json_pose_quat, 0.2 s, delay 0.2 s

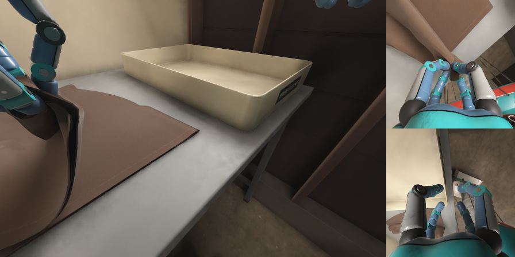R 381 -344 1012, 1 1 -100, -92 39 0, 40, tips 0 -27 123, 27 0 123, 0 27 123, -27 0 123. L 299 68 937, 5 -13 -99, 44 -89 14, 2, tips 0 10 122, 10 0 121, 0 -6 122, -10 0 123. Base. Head -17 37. Camera 160 -26 983, 76 -24 -61, -30 -96 0
{"right": {"position": [0.381, -0.344, 1.012], "rotation": [0.005, -0.550, 0.835, 0.001], "gripper": 0.040, "thumb": [0.000, -0.027, 0.123], "index": [0.027, 0.000, 0.123], "middle": [0.000, 0.027, 0.123], "ring": [-0.027, 0.000, 0.123]}, "left": {"position": [0.299, 0.068, 0.937], "rotation": [0.071, 0.971, 0.227, 0.011], "gripper": 0.002, "thumb": [0.000, 0.010, 0.122], "index": [0.010, 0.000, 0.121], "middle": [0.000, -0.006, 0.122], "ring": [-0.010, 0.000, 0.123]}, "base": [0.000, 0.000, 0.000], "head": [-0.301, 0.650]}

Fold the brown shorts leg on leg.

{"right": {"position": [0.379, -0.345, 1.011], "rotation": [0.004, -0.549, 0.836, 0.001], "gripper": 0.041, "ring": [-0.028, 0.000, 0.123]}, "left": {"position": [0.300, 0.067, 0.937], "rotation": [0.071, 0.973, 0.221, 0.010], "gripper": 0.000, "thumb": [0.000, -0.012, 0.106], "index": [-0.018, 0.000, 0.097], "middle": [0.000, 0.025, 0.094], "ring": [0.025, 0.000, 0.094]}, "base": [0.000, 0.001, -0.009], "head": [-0.303, 0.650]}
